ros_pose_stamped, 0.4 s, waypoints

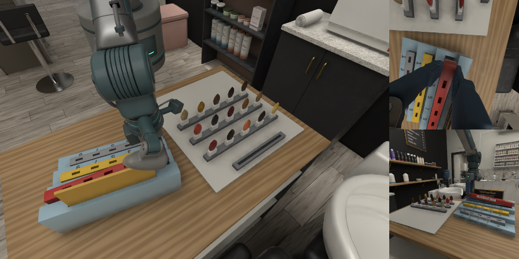R 692 -214 131, 3 10 -99, 97 -25 0, 25. Base. Camera 954 -311 551, -52 40 -76, 59 80 2
pose: {position: {x: 0.6921, y: -0.2140, z: 0.1306}, orientation: {x: -0.790, y: -0.611, z: -0.040, w: 0.031}}
gripper: {position: 0.0250}
base: {forward: 0.0000, left: 0.0000, turn_left: 0.000}

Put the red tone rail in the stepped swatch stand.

pose: {position: {x: 0.6908, y: -0.2136, z: 0.1294}, orientation: {x: -0.790, y: -0.611, z: -0.034, w: 0.028}}
gripper: {position: 0.0155}
